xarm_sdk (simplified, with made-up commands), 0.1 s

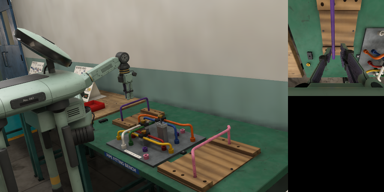R 708 282 168, -1 -1 -100, -1 -100 1, 26. Base. Camera -290 -1213 652, 58 77 -27, 77 -62 -13
arm.set_servo_cartesian([708.5, 282.2, 167.7, 179.6, 0.4, -0.5])
arm.set_gripper_position(186)
base.move(0.0, 0.0, 0.0)

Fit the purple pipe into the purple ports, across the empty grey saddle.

arm.set_servo_cartesian([712.3, 290.9, 153.1, 180.0, 0.1, -0.6])
